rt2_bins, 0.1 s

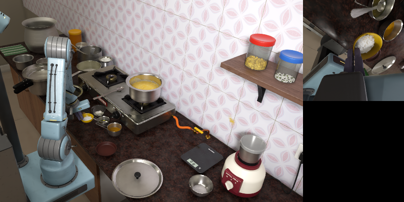R 299 237 113, 28 -13 -95, 86 -41 31, 3. Base. Camera -242 -935 1061, 56 62 -55, 77 -64 6

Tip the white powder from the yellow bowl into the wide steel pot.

0 128 128 131 128 128 128 254 128 128 128
